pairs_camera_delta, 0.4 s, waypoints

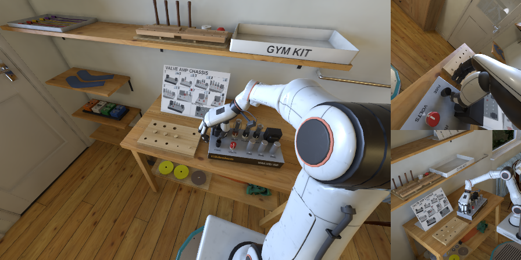R 92 41 750, 0 68 74, -100 -6 6, 38, tips 15 39 176, 33 98 178, 9 98 178, -14 57 94, -31 55 85. Base. Head 19 47. Camera 680, 0 -68 -73

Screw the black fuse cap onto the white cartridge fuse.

position x=+22 y=+13 z=-11 rotation rx=-0.3 ry=-3.5 rz=-3.7 grip=+9 thumb thumb_x=+7 thumb_y=-9 thumb_z=+2 index index_x=+0 index_y=+0 index_z=+0 middle middle_x=+0 middle_y=+0 middle_z=+0 ring ring_x=+0 ring_y=+1 ring_z=+0 little little_x=+0 little_y=+0 little_z=+0 | base forward=+0 left=+0 turn_left=+0.0 | head pan=-0.1 tilt=+0.0
